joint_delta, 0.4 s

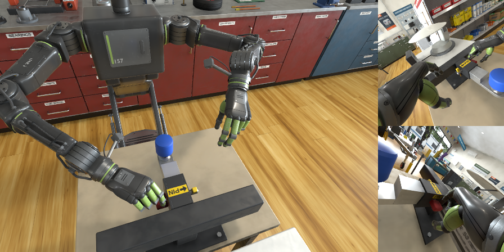R joints 81 32 -95 76 101 -16 -18, 640 -33 856, 28 33 -90, 58 69 44, 32, tips 15 14 124, 15 80 125, 6 43 74, -10 40 66, -21 39 59. L joints 78 60 -66 106 74 -55 36, 552 199 975, 13 -31 -94, -95 25 -21, 71, tips 15 -4 124, 24 -90 125, 7 -90 125, -10 -41 66, -21 -39 59. Torso joints 334. Base. Camera 920 -50 1427, -66 26 -70, 32 95 5

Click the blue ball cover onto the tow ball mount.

R519509482522477507541499t500500500i500500500m500500501r500500500l500499500 Lt500500500i500500500m500500500r500500500l500500500 B500500500
